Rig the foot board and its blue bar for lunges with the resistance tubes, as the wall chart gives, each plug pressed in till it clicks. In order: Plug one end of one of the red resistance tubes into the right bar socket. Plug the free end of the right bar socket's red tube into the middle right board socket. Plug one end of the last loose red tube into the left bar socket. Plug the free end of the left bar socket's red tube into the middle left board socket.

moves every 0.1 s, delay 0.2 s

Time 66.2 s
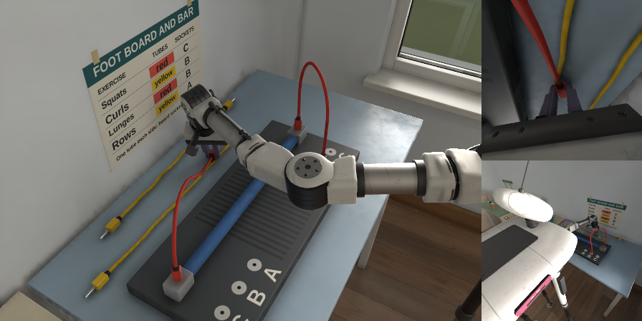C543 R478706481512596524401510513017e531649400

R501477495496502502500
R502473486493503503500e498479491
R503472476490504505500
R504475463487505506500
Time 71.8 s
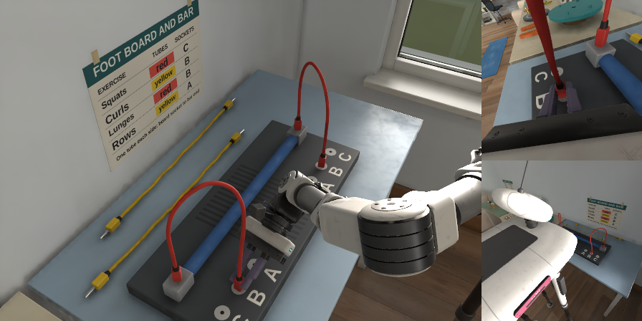C543 R496696370447549431421499561017e549615341

R500512499
R500507499
R500502500
R500498500
R500497500
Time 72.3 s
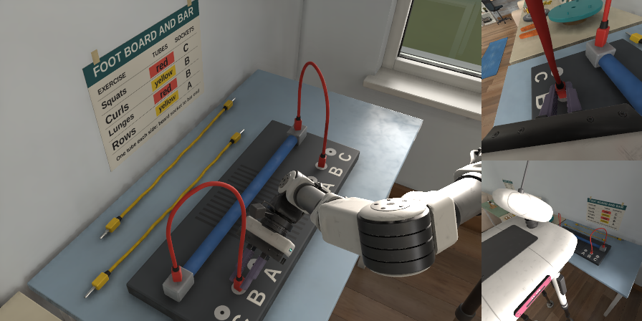C543 R496696370447550432421499561017e549615340

hold
hold
R501497500500500500519
hold
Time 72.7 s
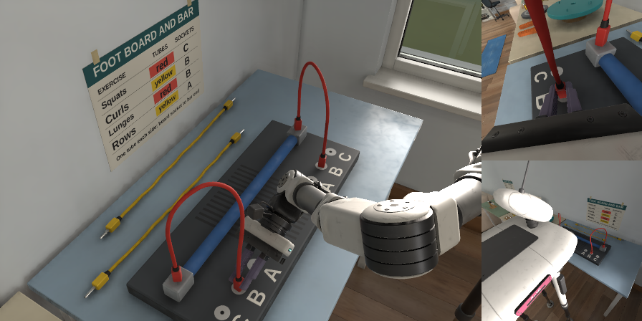C543 R496696370448552433421500561017e550614339

hold
hold
hold
hold
R501500502
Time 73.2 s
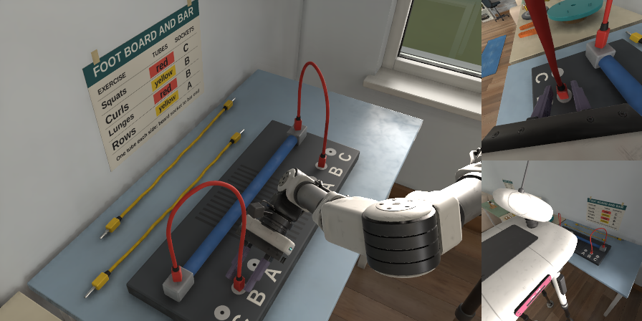C543 R496695370448552433421500561036e550613339

R502498504
R505495508
R508491512
R506488519500500500534
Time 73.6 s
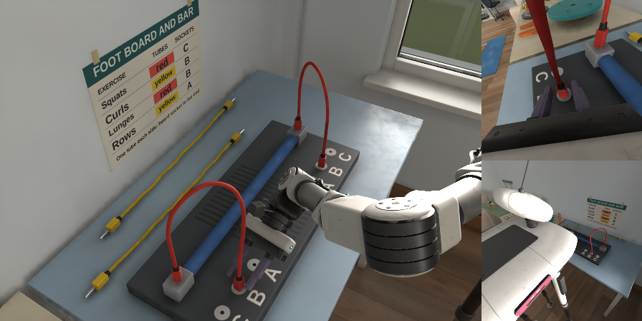C543 R497694372448552433421500561036e550613340

R501486526
R491485532
R482485537
R476486538
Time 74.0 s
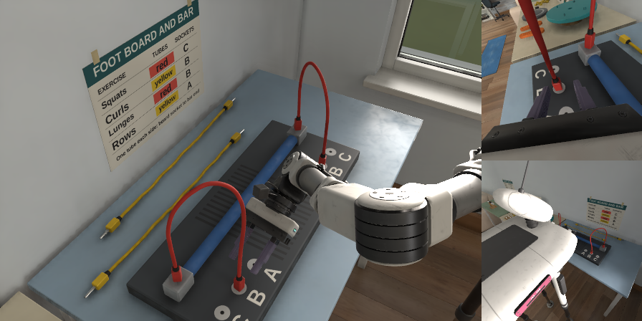C543 R497688382448552433421500561060e546612345

R476487536e483500533
R480490528
R486493519
R492497510
